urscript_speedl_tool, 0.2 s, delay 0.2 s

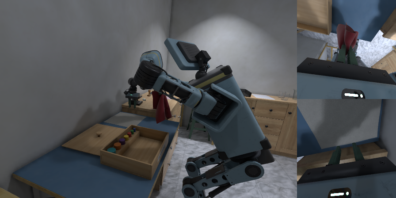R -117 383 1200, 0 100 1, -94 0 34, 36. L 87 189 915, 23 97 -8, 34 0 94, 8. Base. Camera 462, 1 25 97, 100 -5 0

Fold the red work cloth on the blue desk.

speedl(in_tool([0.000, 0.000, 0.000, 0.00, 0.00, 0.00]), a=5) # right
rq_move(171) # right
speedl(in_tool([-0.023, 0.095, 0.121, 0.00, 0.00, 0.00]), a=5) # left
rq_move(239) # left
set_base([0.000, 0.000, 0.00])
